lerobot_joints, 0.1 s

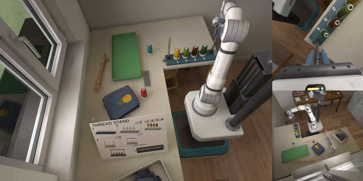R joints 110 9 104 0 67 -155, -98 -428 996, 0 0 -100, 70 -71 0, 24. Torso joints 374. Base. Camera 439 497 1907, 6 -52 -85, -99 7 -11
{"j1.pos": 110.2, "j2.pos": 9.4, "j3.pos": 104.2, "j4.pos": 0.1, "j5.pos": 66.5, "j6.pos": -154.8, "grip.pos": 21, "t1.pos": 374.1, "forward.pos": 0.0, "left.pos": 0.0, "turn_left.pos": 0.0}

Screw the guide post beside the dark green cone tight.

{"j1.pos": 110.2, "j2.pos": 9.4, "j3.pos": 104.0, "j4.pos": 0.0, "j5.pos": 66.7, "j6.pos": -168.3, "grip.pos": 21, "t1.pos": 374.0, "forward.pos": 0.1, "left.pos": 0.0, "turn_left.pos": 0.0}
